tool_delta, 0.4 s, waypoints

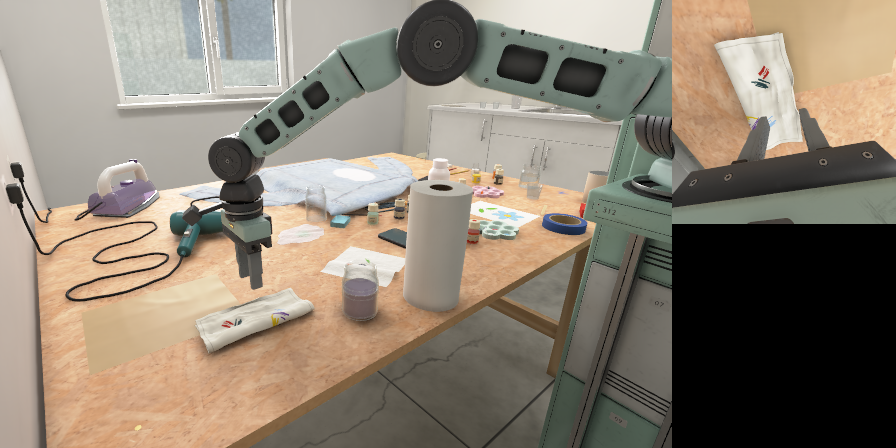R -160 347 623, 1 100 0, -58 1 82, 42. Camera 422, 0 37 93, 100 0 0

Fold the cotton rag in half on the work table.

R485486448500500500500
